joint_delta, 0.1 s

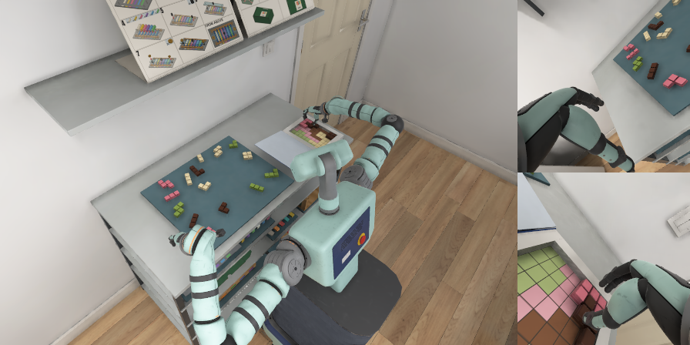R joints 71 113 -68 94 118 -34 5, 552 -537 61, 18 -4 -98, 98 6 18, 44, tips 13 11 105, 17 68 105, 3 68 105. L joints -28 84 89 128 138 -117 74, 338 418 197, 0 0 -100, -100 -10 0, 81, tips 13 10 103, 18 -89 104, 3 -90 105. Torso joints 134. Base. Camera -158 653 1134, 45 -51 -74, -73 -69 3

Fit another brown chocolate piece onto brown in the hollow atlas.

R525453534466487435529501t500499500i500500500m500500500 L500501498499499501500500 B500500500
